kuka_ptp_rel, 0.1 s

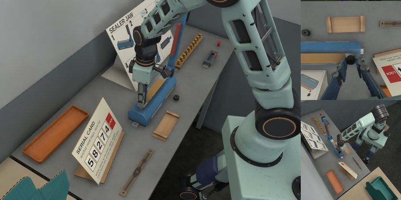R joints 11 30 -27 118 23 37 136, 379 -234 112, -1 0 -100, 17 99 0, 24. Torso joints 386. Base. Camera 359 462 841, -1 -69 -72, -99 -7 8

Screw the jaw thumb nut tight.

PTP_REL {A1 -0.43, A2 -0.10, A3 -0.26, A4 0.28, A5 -0.10, A6 -0.50, A7 0.50}
GRIP(34.7)
